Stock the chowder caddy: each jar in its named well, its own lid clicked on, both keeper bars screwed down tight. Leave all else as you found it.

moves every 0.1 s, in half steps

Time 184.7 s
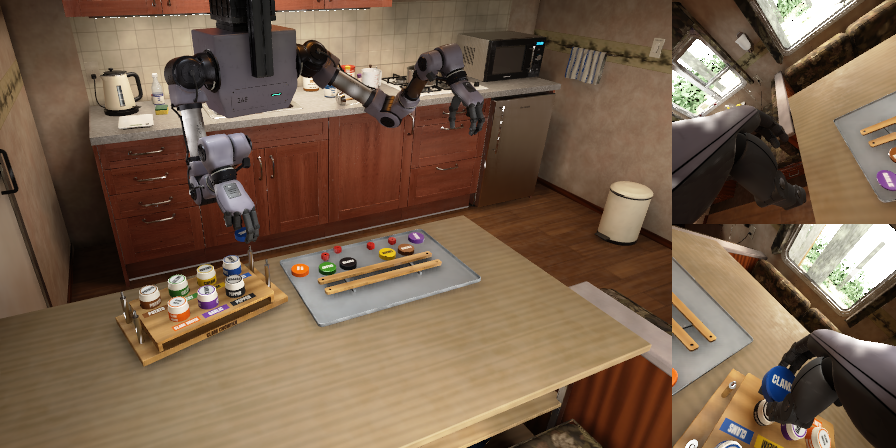C529 R447657524500600500562500422046t515517624i523578625m505577625r488543556l472540551e400660595 L602617627500600500437500578066t515494625i524412625m505413626r489460566l473462559e550624687

B466559575
B468555571
B470550565
B474545558
B480536545
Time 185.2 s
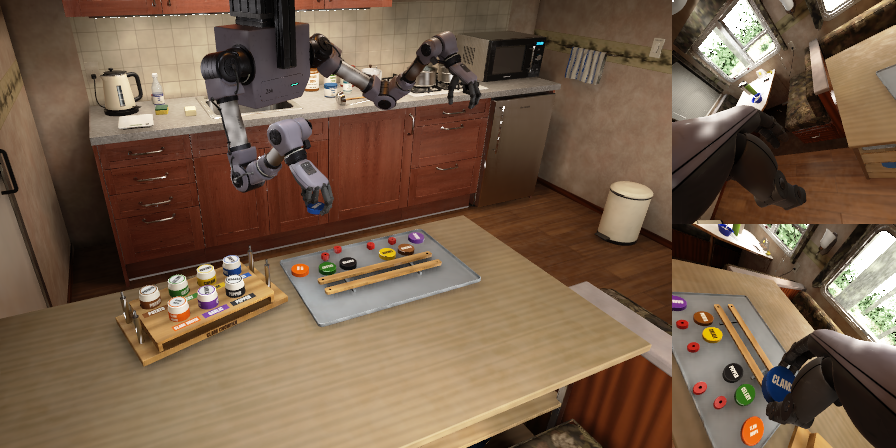C529 R487657560500600500578500437046t515517624i523578625m505577625r488543556l472540551e428660620 L615617694500600500422500562066t515494625i524412625m505413626r489460566l473462559e550624747

B487525531
B493513517
hold
hold
hold
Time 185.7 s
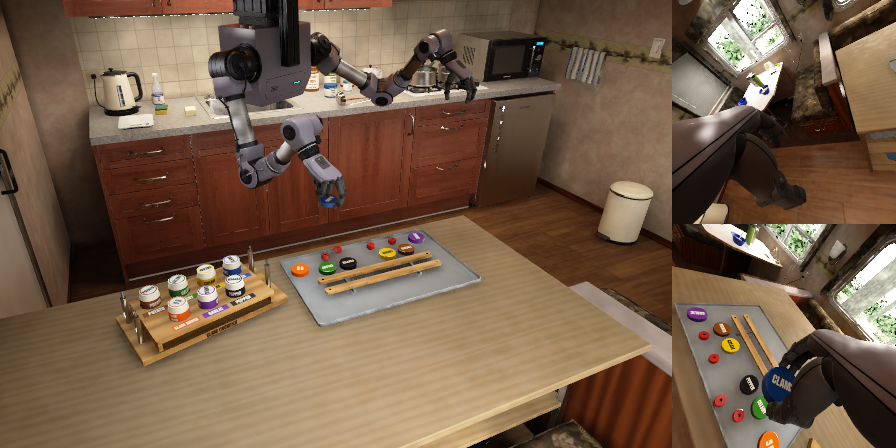C529 R496657570500600500581500442046t515517624i523578625m505577625r488543556l472540551e433660628 L615617711500600500418500558066t515494625i524412625m505413626r489460566l473462559e548624761

hold
hold
hold
R486504493500498500500
R472506485500494500500
R466508482500482500500
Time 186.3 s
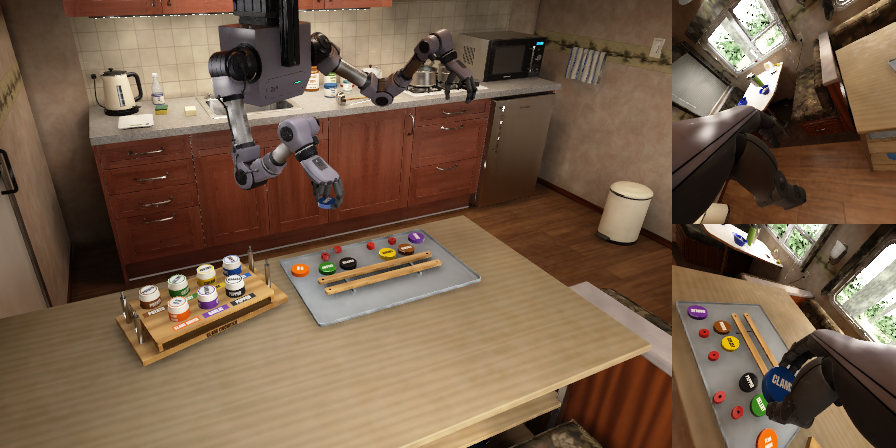C529 R494657569500600500582500443046t515517624i523578625m505577625r488543556l472540551e427660624 L615617712500600500418500558066t515494625i524412625m505413626r489460566l473462559e548624761

R472506485500470500500
R472506485500464500500
R468506483500460500500
R467508485501460498500
R467508485503458499500
